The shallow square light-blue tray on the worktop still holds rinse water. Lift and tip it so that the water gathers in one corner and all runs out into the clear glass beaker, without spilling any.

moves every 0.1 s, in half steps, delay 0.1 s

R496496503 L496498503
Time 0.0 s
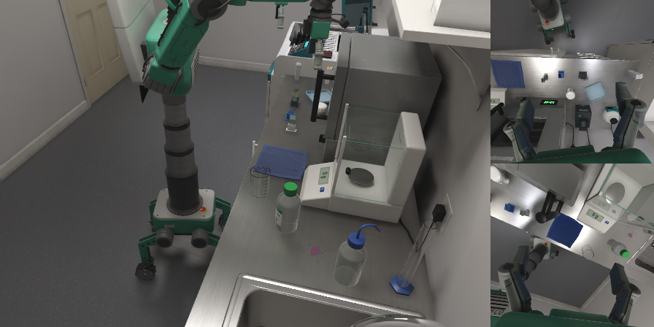C538 R559615534500600500501500400116e475562514 L539622650500600500499500600116e475558706

L499500504500498500500
L503506506500494500494
L510514508498488498500
L516524511498480498486
L524536518500472498500
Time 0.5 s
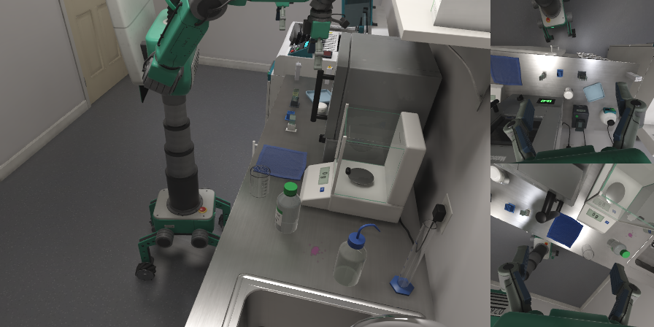C538 R558615534500600500501500400116e475562514 L541624651500600499493501600116e475558706

L532546520500464498477
L537552524497460496500
L539556525497458496492
L537558526497456496500e533520490
L539556523497456496492e533520490
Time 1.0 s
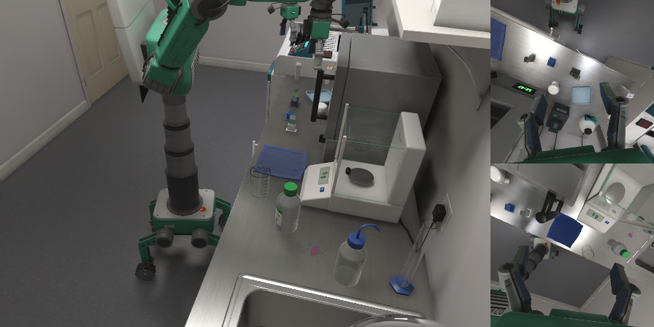C538 R559615534500600500501500400116e475562514 L551639657502600499457502590085e480561703

L539556525497456496500e534522484
L539556525499456496491e533522482
L539556523499456494500
L539556523497456494492
L537556526497456496500
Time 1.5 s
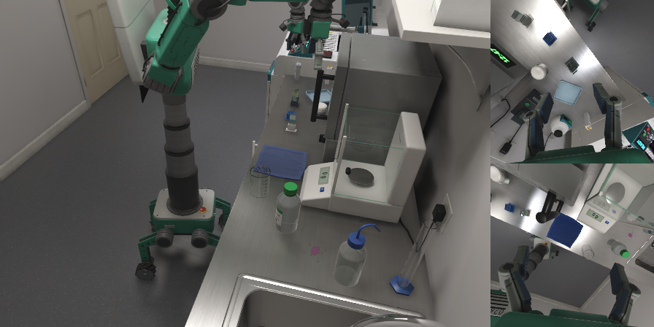C538 R559615534500600500501500400116e475562514 L563655663506600499424506565063e488566699

L539556525497456496492
L539556525497456496500
L539556525497456496492
L539556523499458496500
L539556523499458496492e542550484
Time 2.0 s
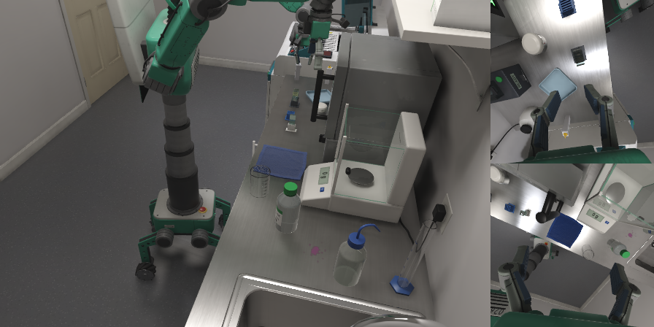C538 R559615534500600500501500400116e475562514 L575672669509600499404509527042e498574694

L539556523497456496500
L537558526497456494495
L535560522499462494500
L528562517499468496497
L519564513500476498500
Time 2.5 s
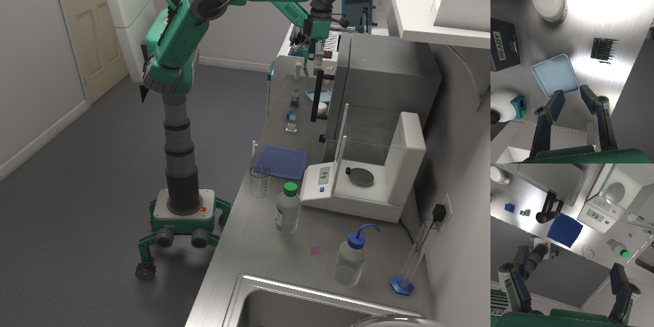C538 R559615534500600500501500400116e475562514 L586689675511599502401512488026e508587689

L512568512500484498500
L507562507500490498500
L501552504
L498536502
L496524503
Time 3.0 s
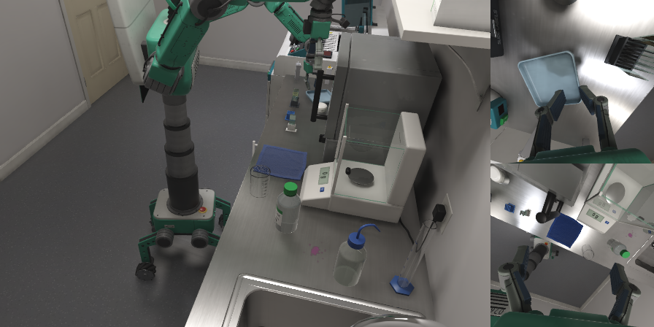C538 R559615534500600500501500400116e475562514 L589706677512599503403512477026e514600686

L496510501
L496502501
hold
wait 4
L496494503
L495494505
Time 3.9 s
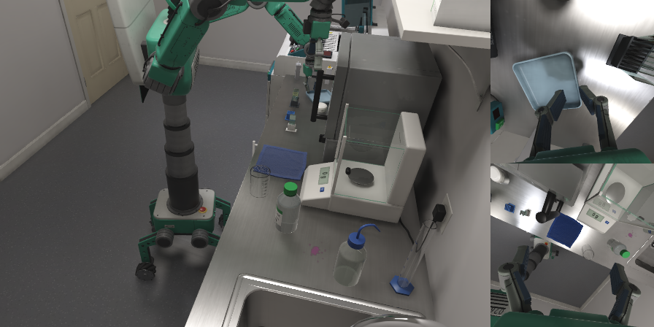C538 R559615534500600500501500400116e475562514 L589709677512599503403512477026e515602686

hold
L496496503
hold
hold
L496504501
L496510499
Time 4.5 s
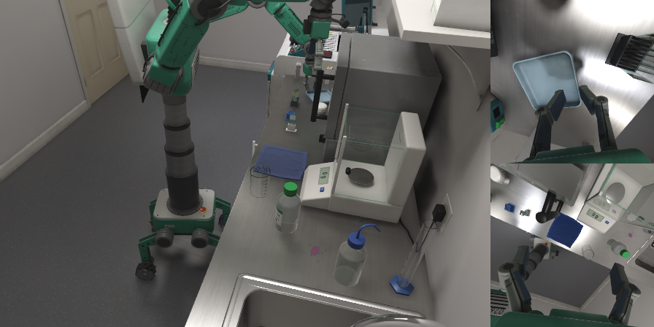C538 R559615534500600500501500400116e475562514 L588708677512599503403512477026e515601686

L494520499
L494526499e511528506
L494532499e511532506
L494532501e511532502
L496524501e508526499
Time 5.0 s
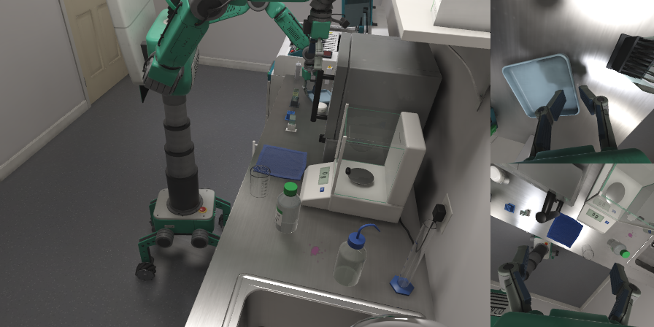C538 R559615534500600500501500400116e475562514 L588715676512599503403512477026e516605686

L496516501e508524501
L498510502e506520499
L498504502e504514499
Le504512501
L496498501
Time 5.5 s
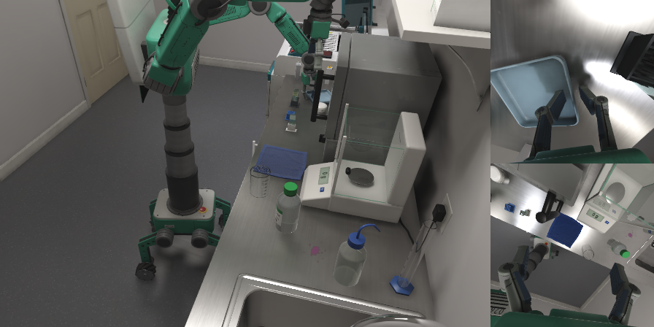C538 R559615534500600500501500400116e475562514 L587720676512599503403512477026e518609686

hold
L498496502498500498475
hold
L496498503500500500500
hold
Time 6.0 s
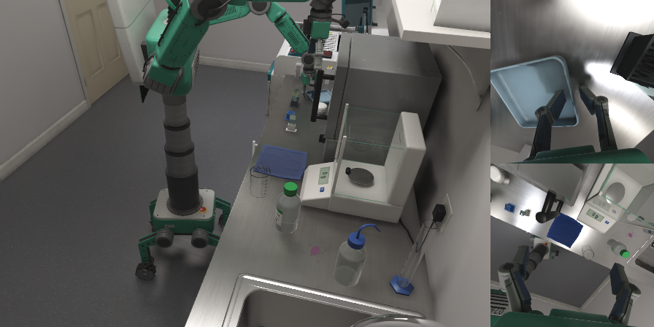C538 R559615534500600500501500400116e475562514 L587720676513599502403513477025e518609687

hold
hold
hold
hold
hold
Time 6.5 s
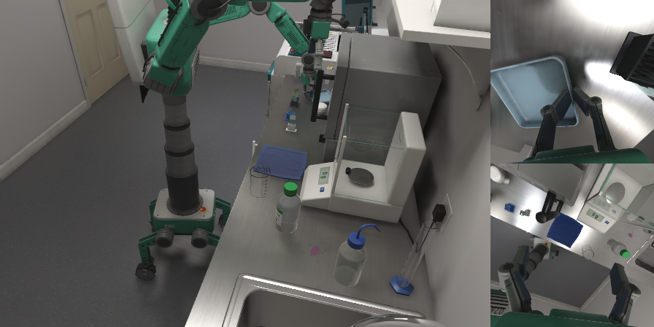C538 R559615534500600500501500400116e475562514 L587720676512599503403513477003e518609686

L498494502
L498490502
L498480502
L496468501498500500500
L496454501
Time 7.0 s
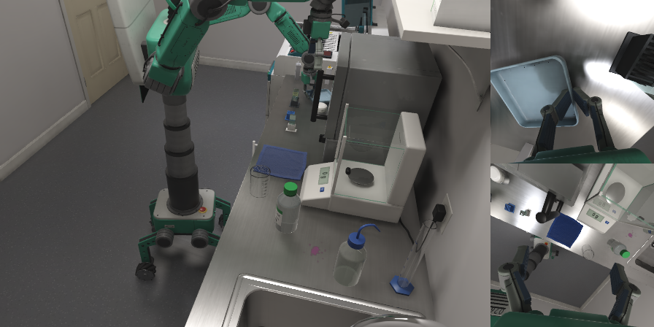C538 R559615534500600500501500400116e475562514 L587718676512599503403512477003e517608686

L496442503498500502500
L494430503
L488426502498500502500
L478428502
L468436502498500502500
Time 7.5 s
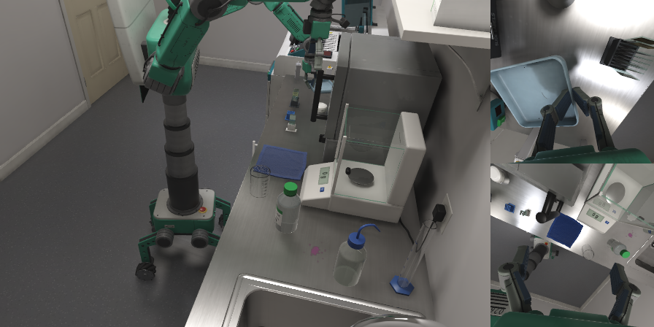C538 R559615534500600500501500400116e475562514 L586702676511599501403510477003e513597688

L456446502
L445458502500502502500
L431472503500500502500
L423484502
L417492501e469460506
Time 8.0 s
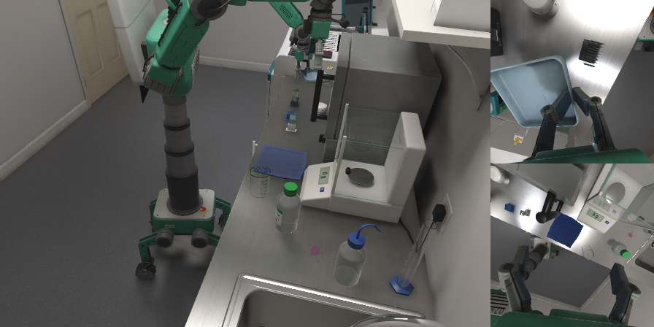C538 R559615534500600500501500400116e475562514 L574690676509600501403509477003e504581689

L413496502
L413498502
L415498502
L425496502
L435496502
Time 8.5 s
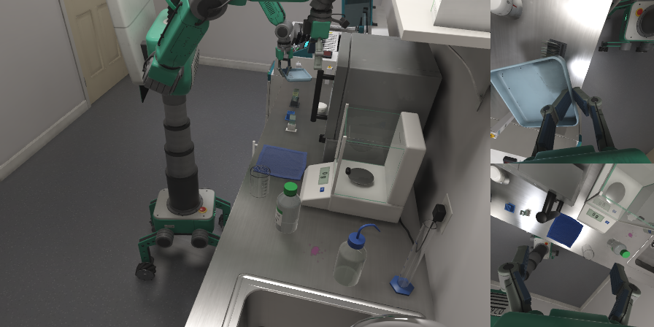C538 R558615534500600500501500400116e475562514 L551689676509600501403509477003e493569688

L447498502
L460498501
L472496501
L482498501
hold
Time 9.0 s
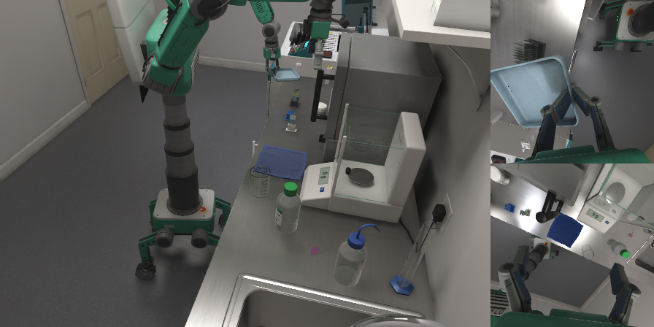C538 R558615534500600500501500400116e475562514 L538689676509600501403509477003e487564686

hold
L498496502
hold
hold
hold
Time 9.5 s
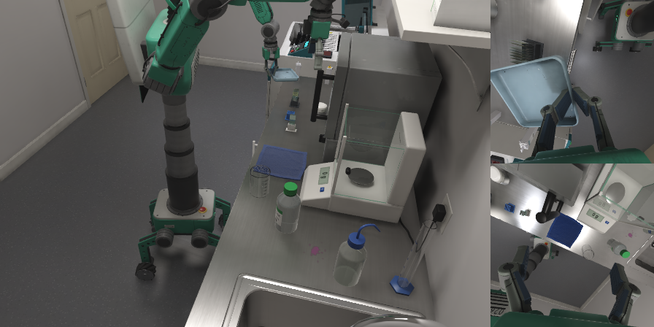C538 R559615534500600500501500400116e475562514 L537689676508600501403508477003e487564686

B499497499
B497491496
B494484493
B491477490
B489470487
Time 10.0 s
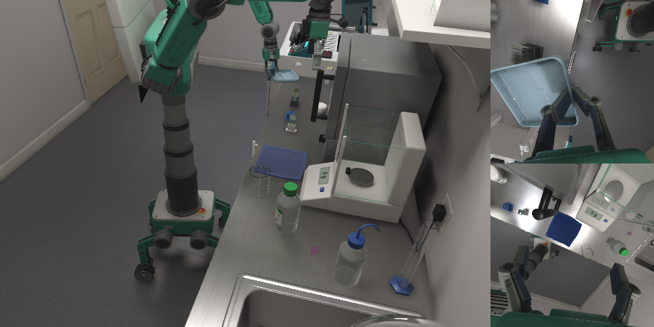C538 R557614531500600499500499400116e473562510 L536690673508600500403508478003e486564682

B487464485
B484458482
B482454479
B480450477
B478446476
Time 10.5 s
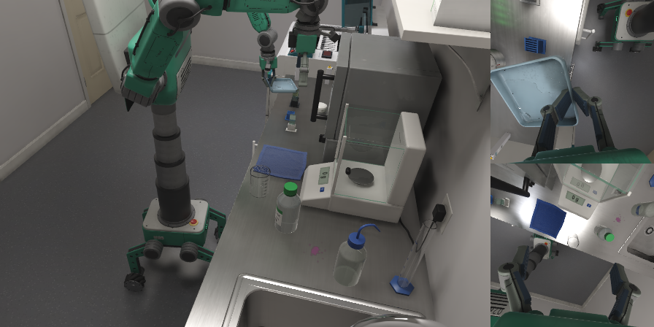C538 R543615500500600500493500400116e457562486 L532690644508600500402508484003e482564657

B476442474
B476440473
B475437472
B474435471
B474434471
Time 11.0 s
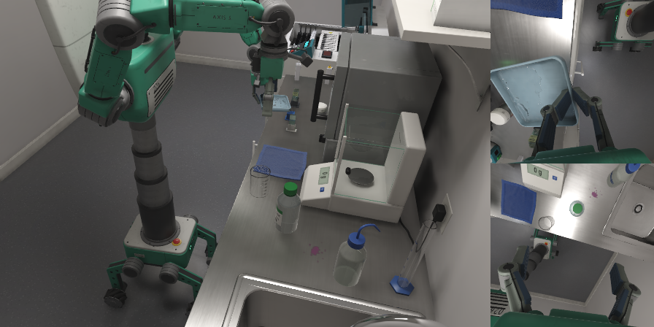C538 R517615458500600500483500401116e431562452 L520690601508600499401508494003e472564619

B474434471
B474435471
B474437471
B475439472
B476441474
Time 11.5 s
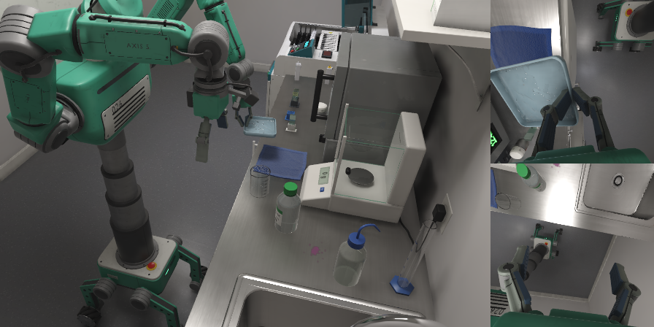C538 R483615412500600500472500404116e397562417 L502689554508600499401508506003e457564579

B478445476
B480449477
B482453479
B484458481
B486464484
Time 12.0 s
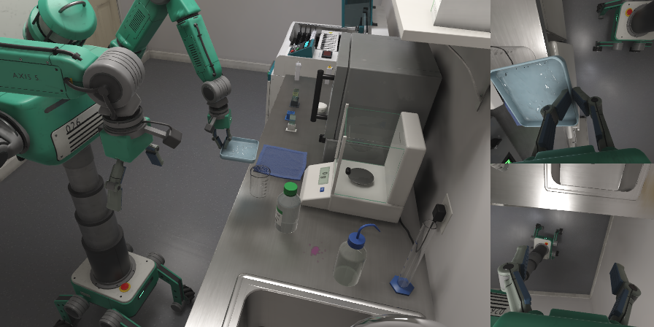C538 R451615378500600500464500407116e366562391 L484689518508600498401508515003e441564547

B488470487
B491477490
R501496508 B494484492
B496490495
hold
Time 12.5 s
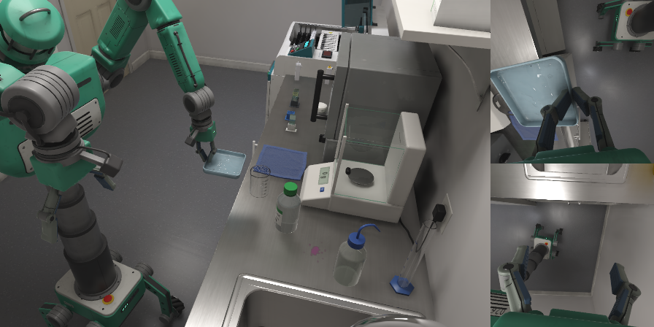C538 R433615361500600501459501409116e350562379 L473689500508600497402509519003e432564532

hold
hold
hold
hold
hold
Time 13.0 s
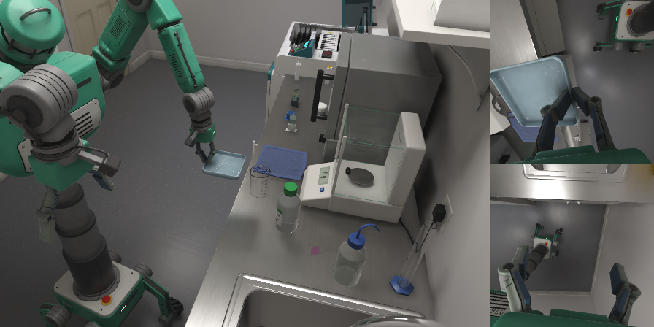C538 R433615362500600500459500409116e349562379 L473690500508600497402508520003e431564531

hold
hold
hold
hold
R499496504
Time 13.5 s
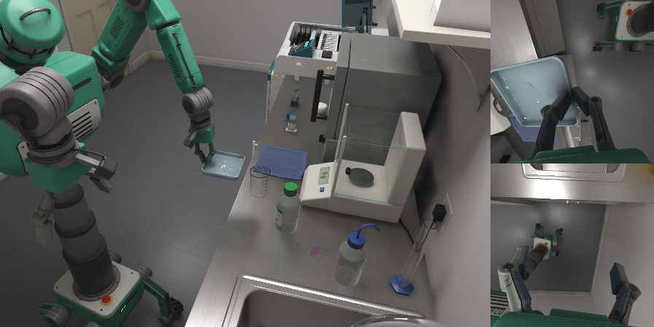C538 R432615361500600500459500409116e348562378 L472689499508600497402508520003e431564530

hold
hold
hold
hold
hold
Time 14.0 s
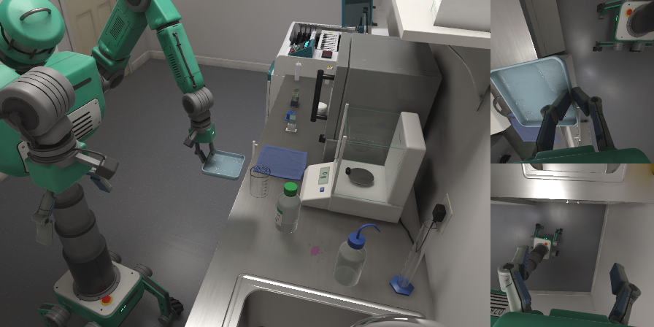C538 R433615361500600500459500409116e349562378 L472689499508600497402508520003e431564530

L498496500500498500500
L497496496500496500500
L497498493500492498500
L496498489500488498500
L493498485500484500500
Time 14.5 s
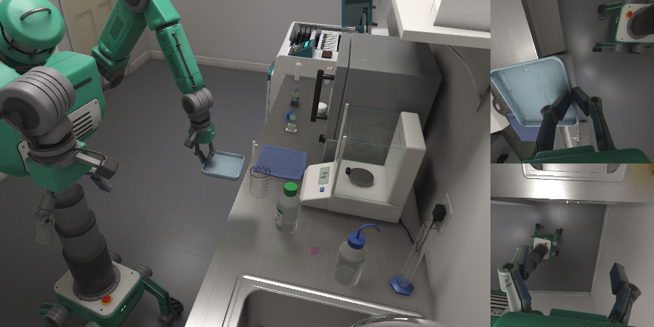C538 R433615361500600500459500409116e349562378 L472689498508600497402509516003e430564528

L492496479500480500500
L494498477500478498500
L493498475498476498500
L493496475498478500500
L494496479500480500500
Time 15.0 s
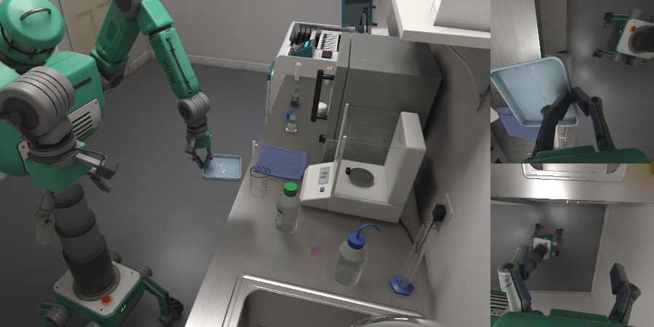C538 R433615361500600500459500409116e349562378 L471690492509600499400509497003e426565520

L495498483500482500500
L495498487500486498500
L497498493500492498500
L497496496498494500500
hold
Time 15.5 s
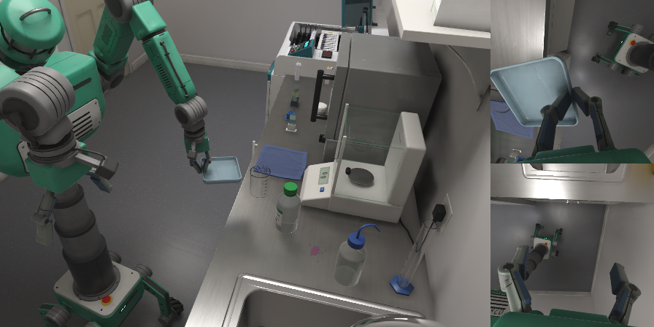C538 R433615361500600500459500409116e349562378 L469690486509600501402509482003e423566514

hold
hold
hold
hold
hold
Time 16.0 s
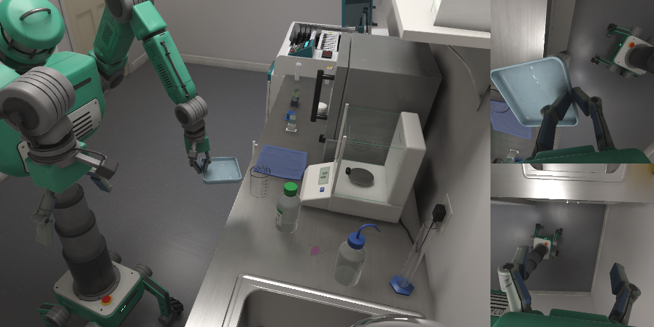C538 R433615361500600500459500409116e349562378 L469689486509600500402508481003e423566514

hold
hold
hold
L502498502
L506498501
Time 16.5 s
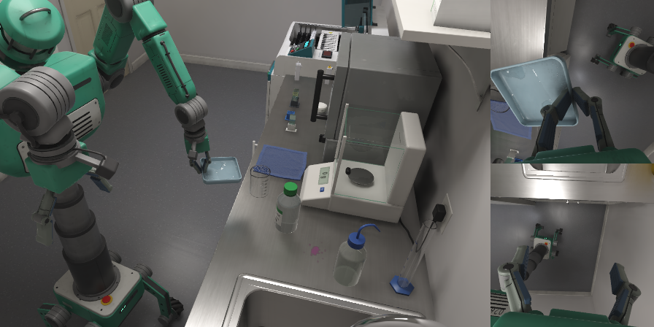C538 R433615361500600500459500409116e349562378 L469689486509600500402508481003e423566514

L512498500
L518496497498500498500
L525496493496500499500
L531496492496500499500
L535498493496500499500
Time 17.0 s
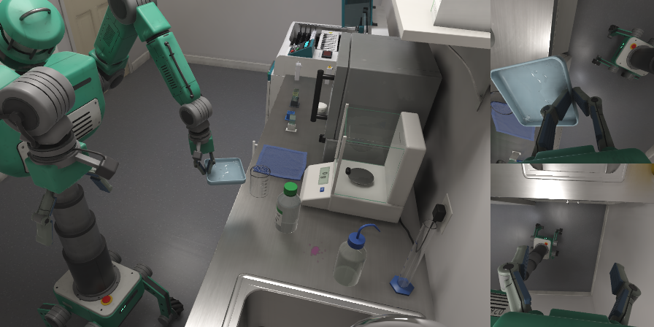C538 R433615361500600500459500409116e349562378 L475689484509600498402508481003e427568515

L537498491496500499500e534518510
L537498491496500499500e535520512
L537498491494500499500e530520507
L535496491494498499500e527520505
L531496492e525520503
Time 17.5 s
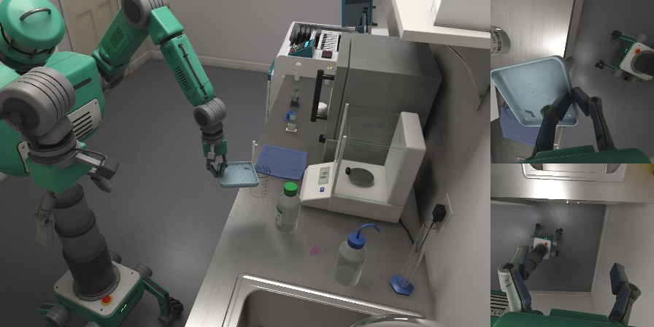C538 R433615361500600500459500409116e349562378 L484690482509599494402507480003e434571518

L526498495496500499500e523520502
L522498496
L514496497
L506496499
hold
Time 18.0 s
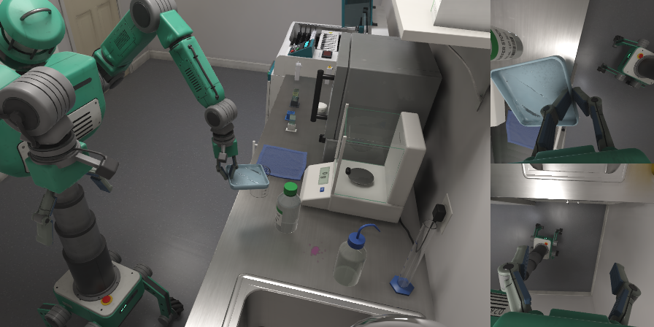C538 R433615361500600500459500409116e348562378 L491690479509599492402507480003e438575519

hold
hold
hold
hold
hold
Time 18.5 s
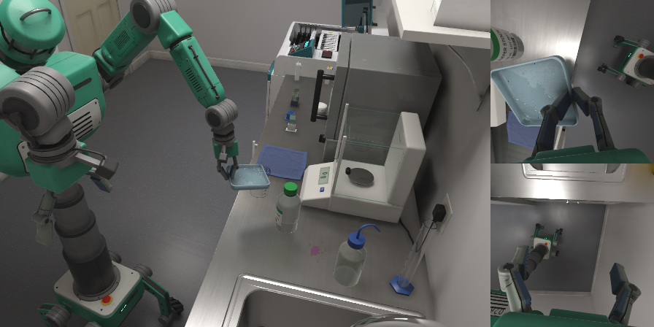C538 R433615361500600500459500409116e348562378 L492690479509599492402507480003e438575519

hold
hold
hold
hold
hold
